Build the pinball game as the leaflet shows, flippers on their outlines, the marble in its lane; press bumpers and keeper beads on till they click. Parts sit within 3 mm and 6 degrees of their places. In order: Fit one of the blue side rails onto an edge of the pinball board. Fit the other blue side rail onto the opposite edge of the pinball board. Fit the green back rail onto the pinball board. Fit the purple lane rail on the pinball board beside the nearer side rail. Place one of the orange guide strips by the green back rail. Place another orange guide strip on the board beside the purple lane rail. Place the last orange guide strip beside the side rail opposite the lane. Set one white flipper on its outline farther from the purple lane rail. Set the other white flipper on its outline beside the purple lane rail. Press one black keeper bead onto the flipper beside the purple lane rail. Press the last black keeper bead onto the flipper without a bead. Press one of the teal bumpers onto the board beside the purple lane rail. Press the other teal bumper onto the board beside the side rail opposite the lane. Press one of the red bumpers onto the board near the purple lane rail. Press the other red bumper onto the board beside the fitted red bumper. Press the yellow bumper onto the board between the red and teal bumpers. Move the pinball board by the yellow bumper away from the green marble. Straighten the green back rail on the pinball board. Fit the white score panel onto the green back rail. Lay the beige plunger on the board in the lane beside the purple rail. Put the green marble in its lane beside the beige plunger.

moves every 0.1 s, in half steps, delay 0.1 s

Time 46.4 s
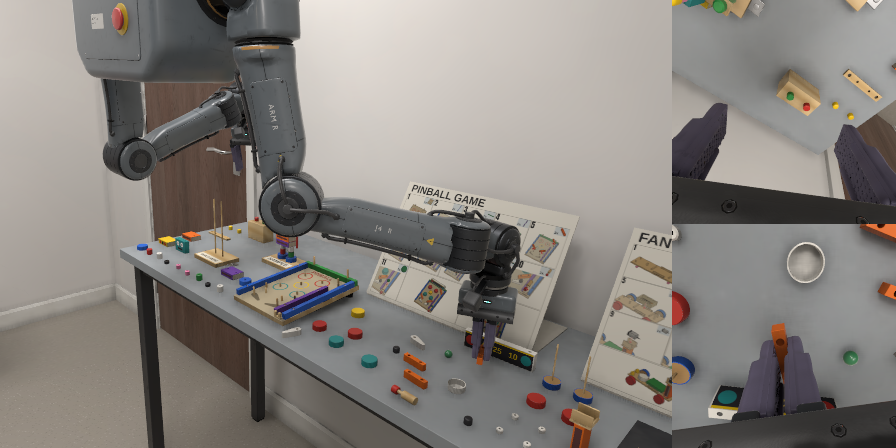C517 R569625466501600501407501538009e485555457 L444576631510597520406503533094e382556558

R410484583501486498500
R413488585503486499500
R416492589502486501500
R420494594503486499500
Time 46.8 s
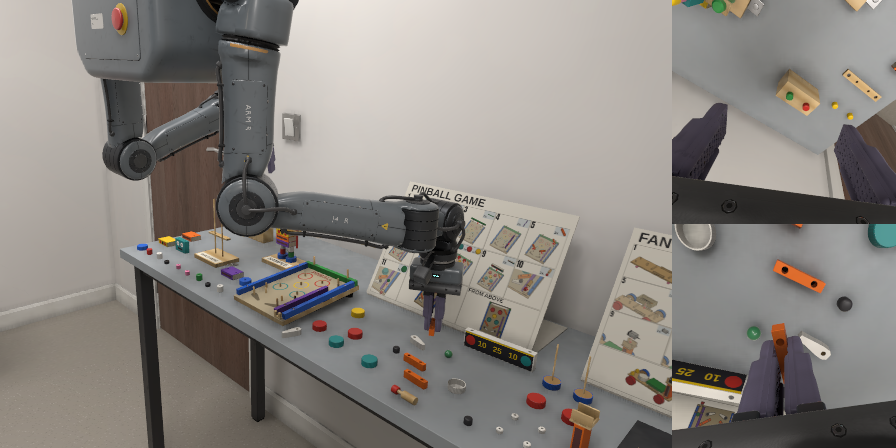C517 R549621485502600501404502528009e467556461 L444576631510597520406503533094e382556558

R422494593503486499500
R422496593501488498500
R425498597501488498500
R426498598503486499500
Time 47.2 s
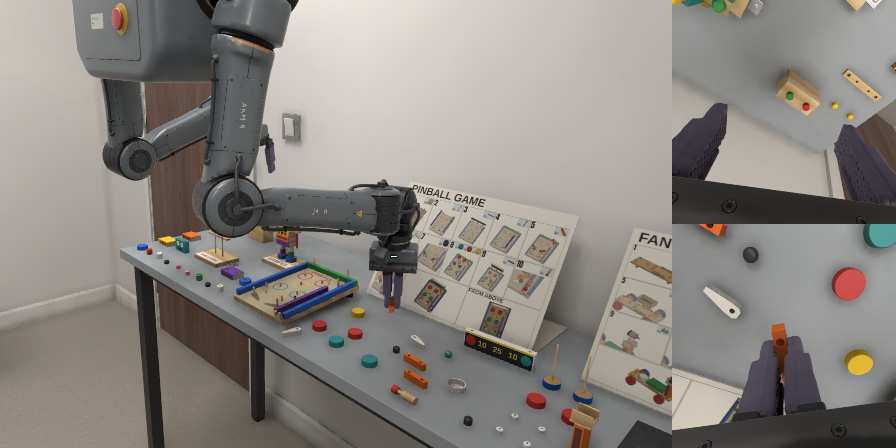C517 R532620506504600502402503518009e460555454 L444576631510597520406503533094e382556558

R430500603503486499500
R435502603503486499500
R439502601503486499500
R443504599501488498500
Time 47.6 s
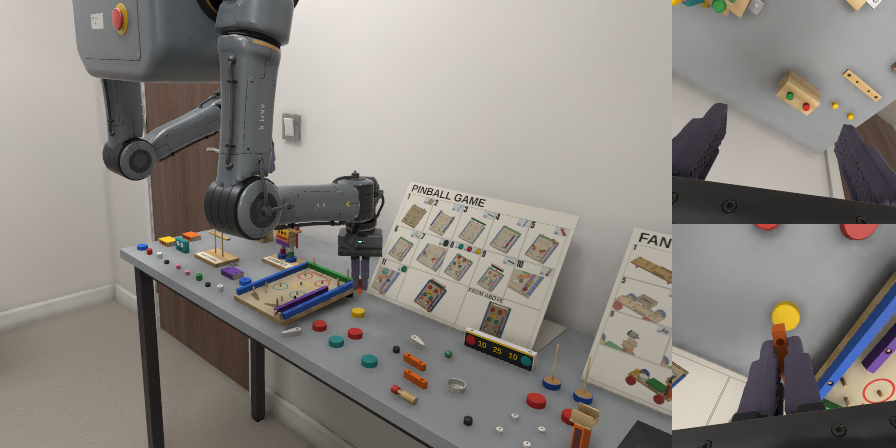C517 R516620528504600504400504508009e466555451 L444576631510597520406503533094e382556558

R453506586501490498500
R466508566503492499500
R480510539
R490510520500498500500
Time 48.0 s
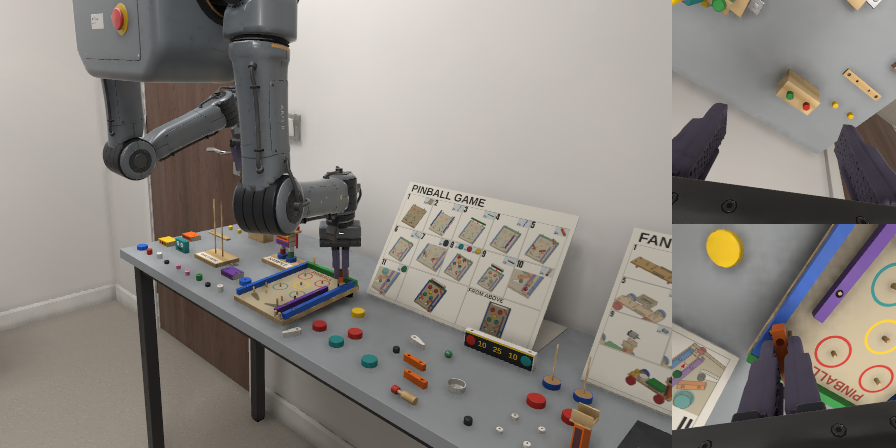C517 R507621545505600505400505501009e475556458 L444575631510597520406503533094e382556558

R497508508
R500504504
hold
hold
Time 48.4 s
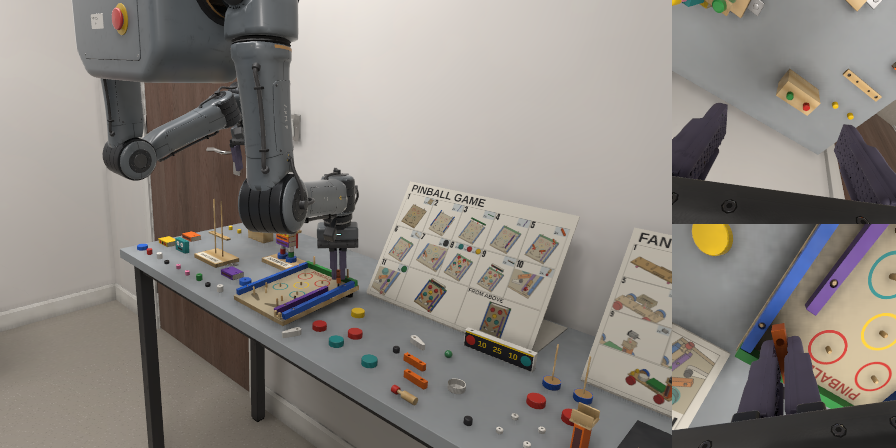C517 R506623547505600505400505500009e477556460 L444576631510597520406503533094e382556558

hold
hold
hold
R501500498
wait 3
R500502500
R500506500
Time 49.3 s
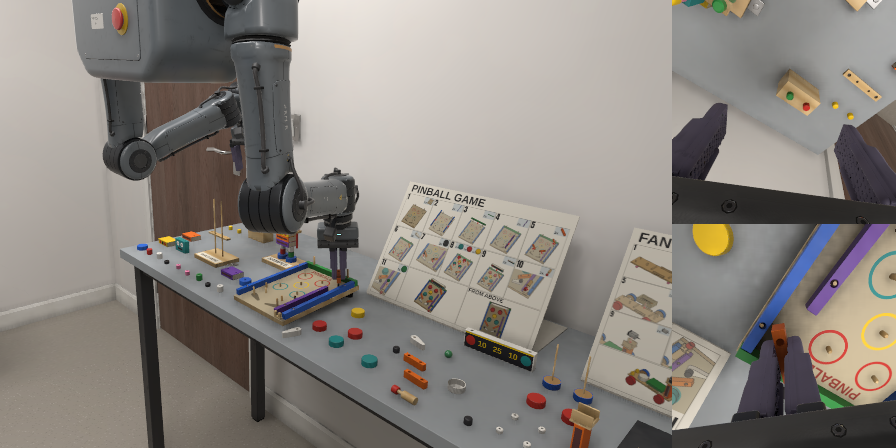C517 R506623547505600505400505500009e477556460 L444576631510597520406503533094e382556558

R500508500
R499510502
R499512502
R500512500
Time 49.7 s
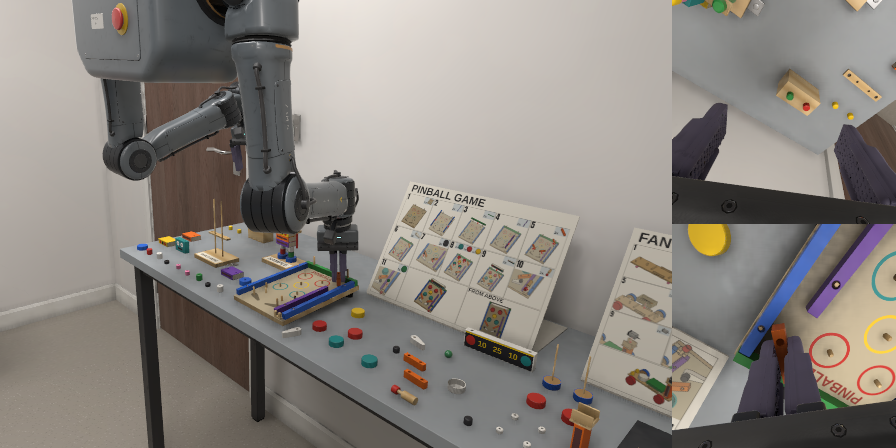C517 R506625547505600505400505500009e478556460 L444576631510597520406503533094e382556558

R500510500502498501500
R500510500
R500510500
hold
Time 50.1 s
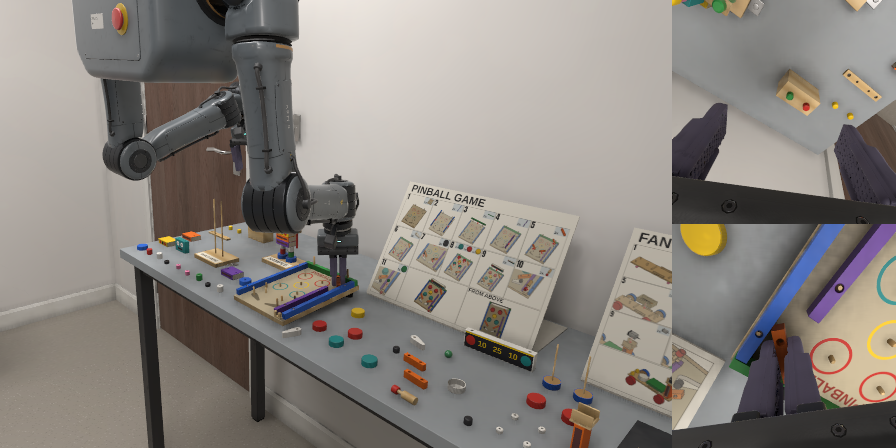C517 R506627547505600505400505500009e478556460 L444576631510597520406503533094e382556558

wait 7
R501500498500500500510
R501500498500500500504
hold
hold
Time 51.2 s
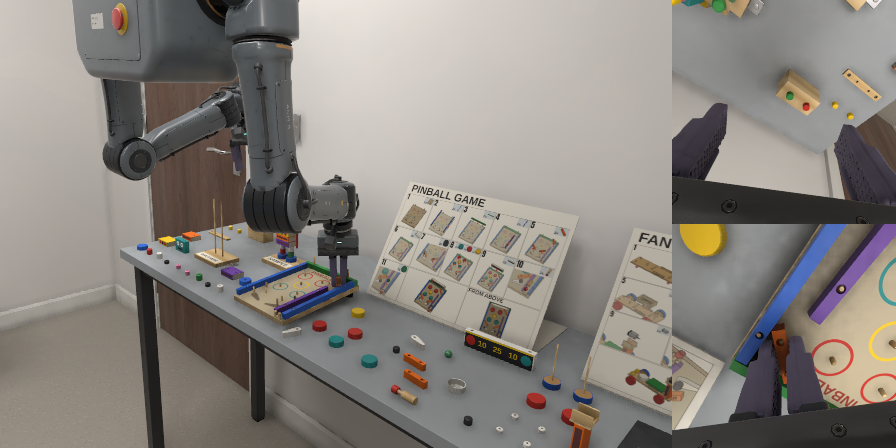C517 R506628547505600505400505500018e479556460 L444576631510597520406503533094e382556558

R500492500
R500476500
R506460483500496500500
R518450457498488499500
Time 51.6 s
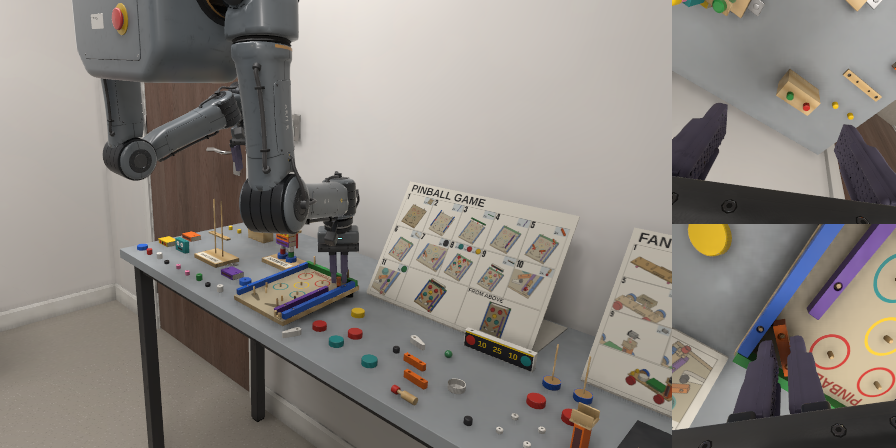C517 R506624547505600506400505499013e478556460 L444576631510597520406503533094e382556558

R531456425497480501508
R545470403497474501500
R551484393496470500500
R552492391496470500500
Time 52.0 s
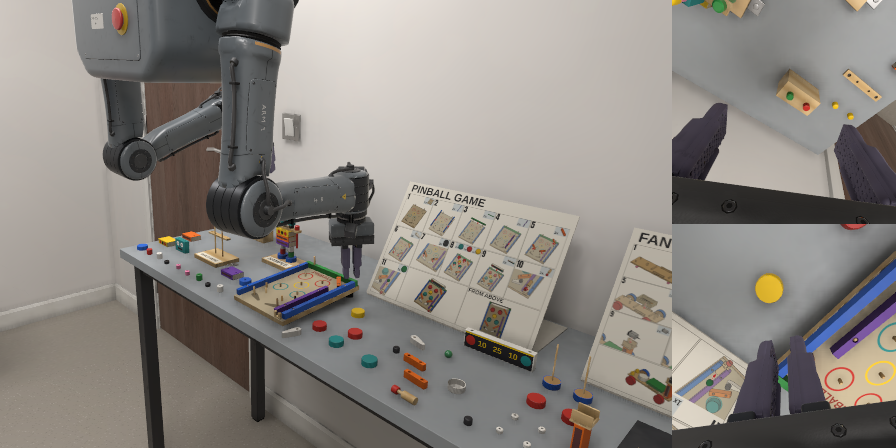C517 R514615529504600505402505482013e466555454 L444576631511597520406503533094e382556558

R553498389494470501500
R553502389494468501500
R554506392497468501500
R554510392497470501500
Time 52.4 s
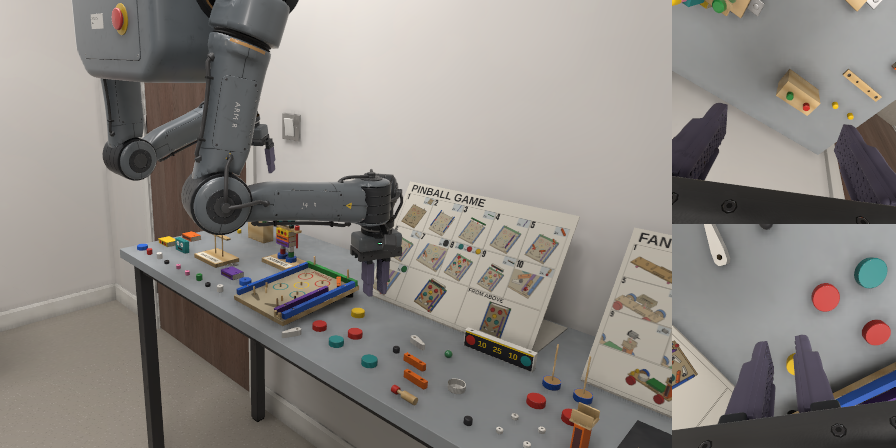C517 R526615504502600503409503459021e455554456 L444576631511597520406503533094e382556558

R553516394496470502500
R551522397496470502500
R545528410497474501500
R536534428497480501500
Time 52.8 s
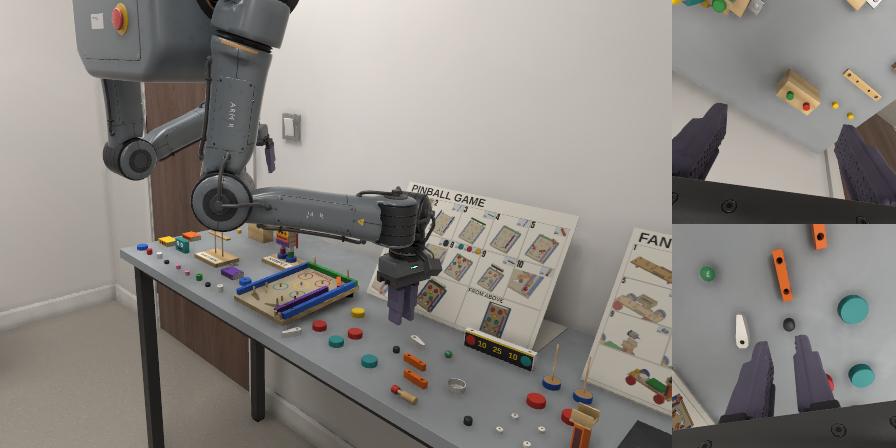C517 R537619481500600501420501440021e457555463 L444575631511597520406503533094e382556558

R524534454497488501500
R512528477498494499500
R503518492
R501508498
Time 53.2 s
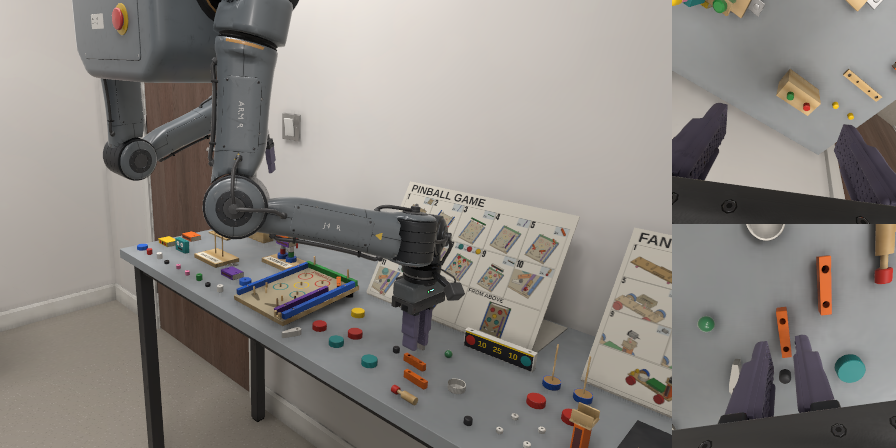C517 R542626472500600500426500433021e464555452 L444576631511597520406503533094e382556558

R500502500500500500500
hold
hold
hold
hold
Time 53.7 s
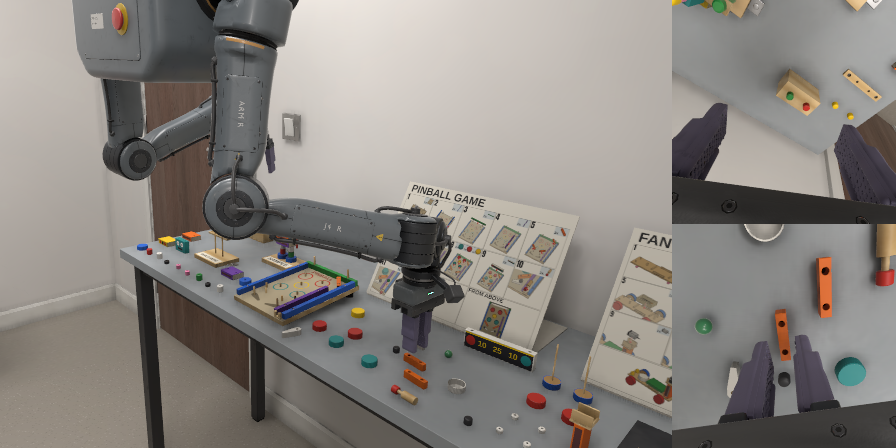C517 R542626472500600500426500433021e464555450 L444576631510597520406503533094e382556558

R499500502
hold
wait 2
R500512500500506500500
R499526502500512500500
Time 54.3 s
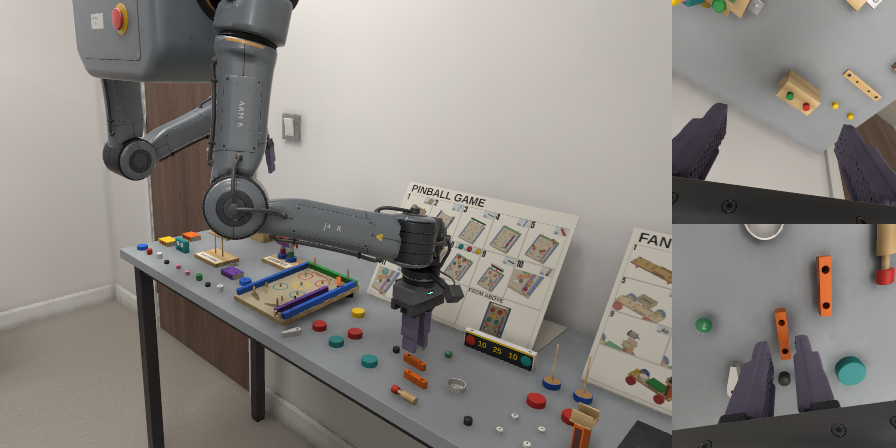C517 R542626472500600500426500433021e464554450 L444576631510597520406503533094e382556558

R500532500500510500500
R500530500500506500500
R500522500
R499514502
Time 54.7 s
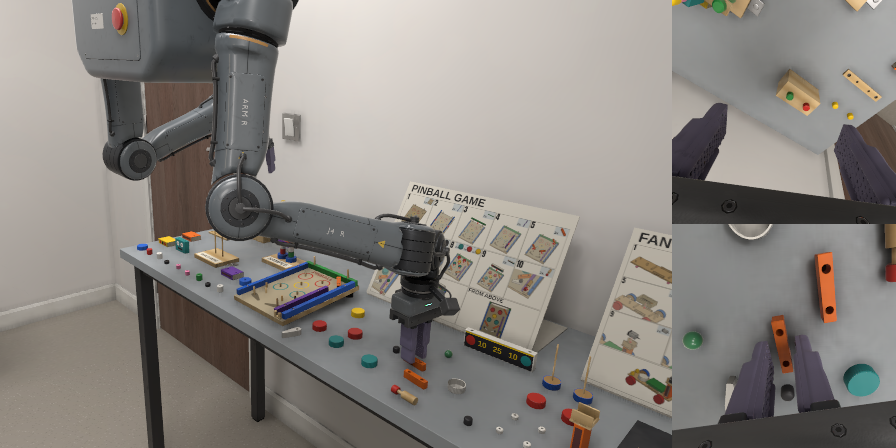C517 R541633472500600500421500438021e466553444 L444576631510597520406503533094e382556558

R500506500
hold
R500500500
R500500500500500500479
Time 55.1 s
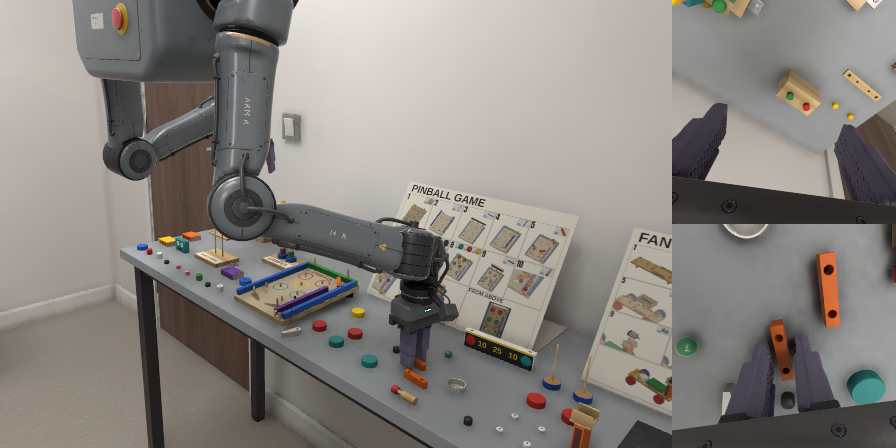C517 R541635472500600500421500439021e467553443 L444576631510597520406503533094e382556558

hold
hold
hold
hold
hold
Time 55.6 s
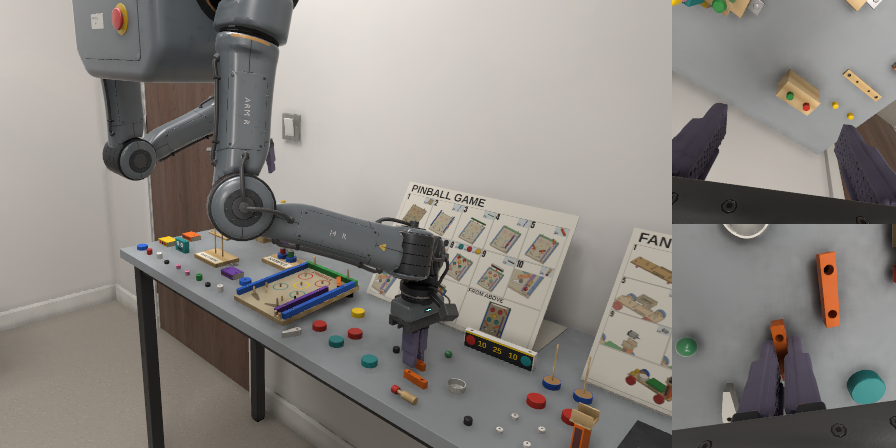C517 R541635472500600500421500439009e467553443 L444576631510597520406503533094e382556558

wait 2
R501484503
R496468507503498499500
R472460525503490499500
R442460546500480500500
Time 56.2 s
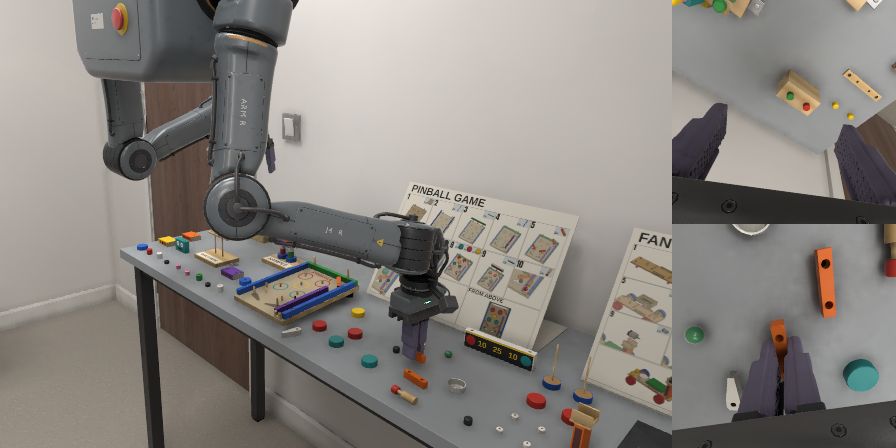C517 R540630474501600501422501437009e465554445 L445576631511597520406503533094e382556558

R422468567500472500500
R413480575501468498500
R410488578502466497500
R410492578502466497500
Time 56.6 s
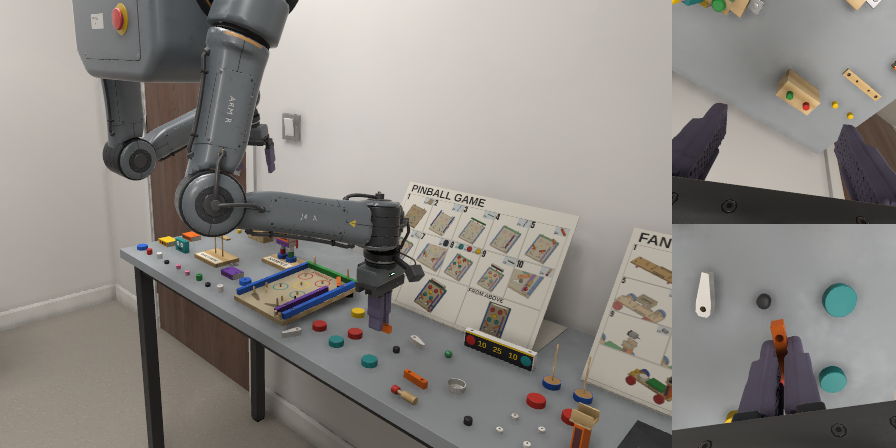C517 R523624489502600501437502422009e455552444 L444575631510597520406503533094e382556558

R408494582503466499500
R406496582503466499500
R407498581503468499500
R409500577502468497500
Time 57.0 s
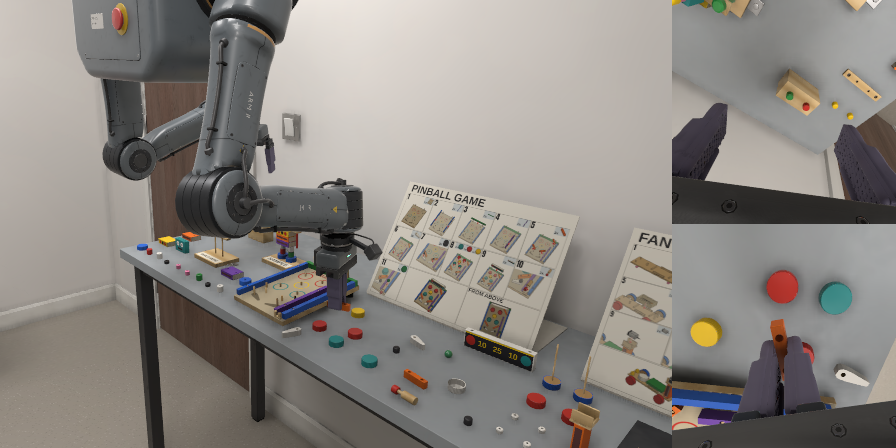C517 R502622507503600503460504409009e461548431 L444576631510597520406503533094e382556558

R410504578502468497500
R415506572501468498500
R427508563501472498500
R443510549501480498500
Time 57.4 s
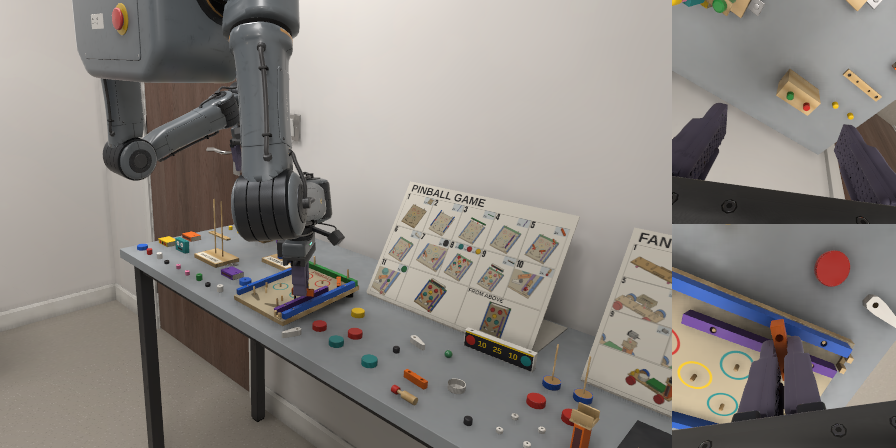C517 R483623523505600505483505402009e479550433 L444576631510597520406503533094e382556558

R469512527500488500500
R485512512500494500500
R494508506
R498504503
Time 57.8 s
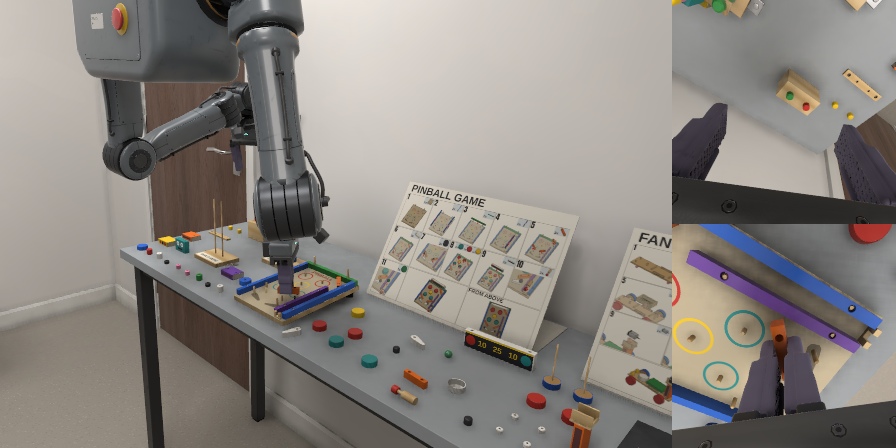C517 R477625529505600505491506401009e485551440 L444576631510597520406503533094e382556558

R499502502
hold
hold
R500502500
R501506498
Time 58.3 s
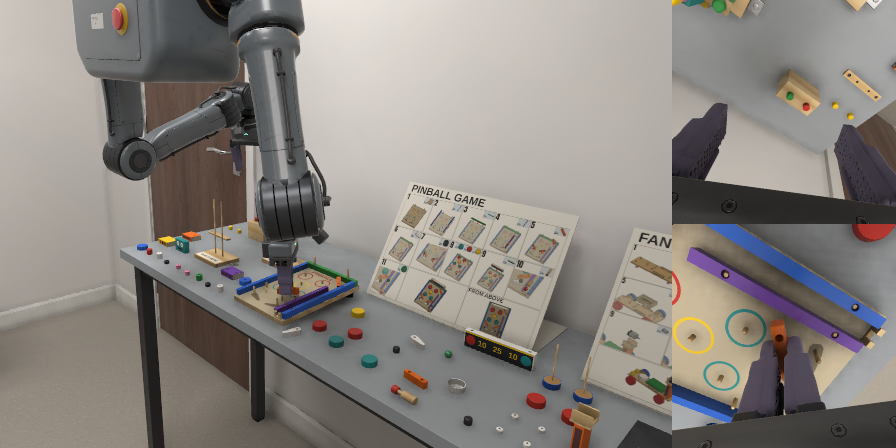C517 R476626529505600505491506401009e486552441 L444576631510597520406503533094e382556558

R501508498
R500510500
R502510501
R502510501
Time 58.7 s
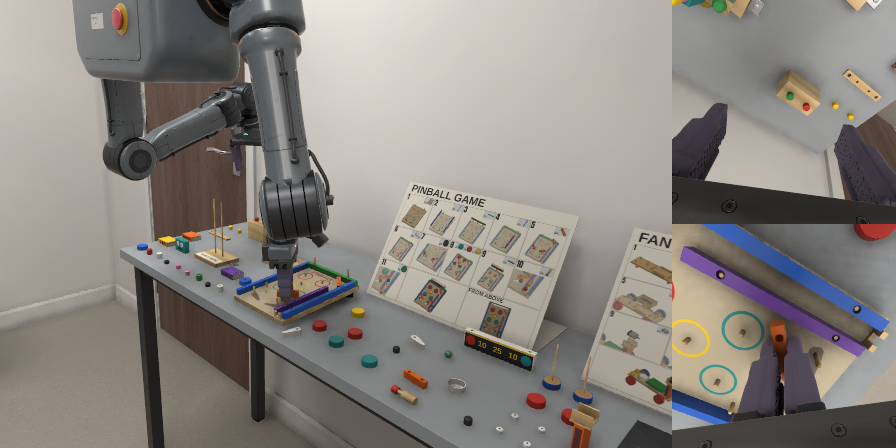C517 R476628529505600505491506401009e487551441 L444576631510597520406503533094e382556558

R500512500
R500512500
R500508500
hold
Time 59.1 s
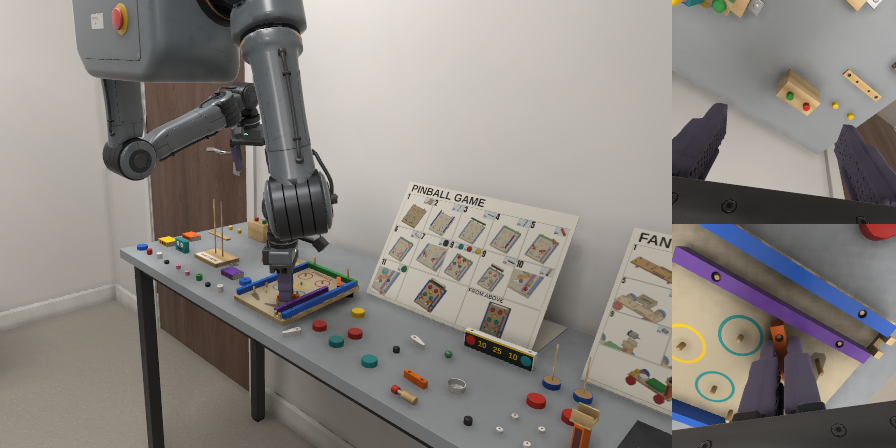C517 R477630529505600505491506401009e488551442 L444576631510597520406503533094e382556558

hold
R500500500500500500510
R500500500500500500506
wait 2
R500498500
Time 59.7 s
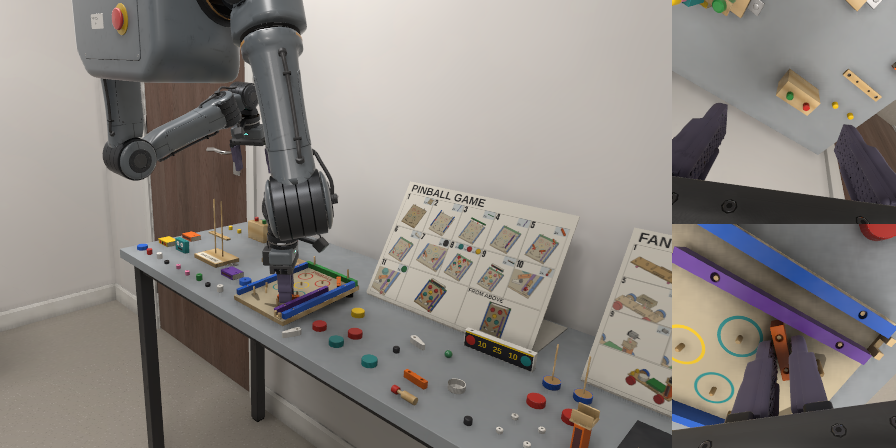C517 R477630529505600505491506401015e489551442 L444576631510597520406503533094e382556558

R500484500
R503468495
R519456474501506503500
R535454456501512503500
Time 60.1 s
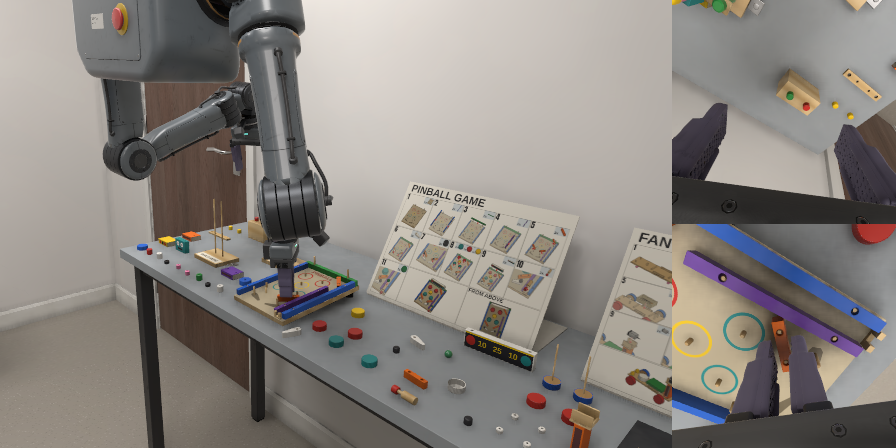C517 R477625528505600506490506401015e486551441 L444575631510597520406503533094e382556558

R525472464499510502500
R510490488e497500501
Re524504518
R503500502e528504520
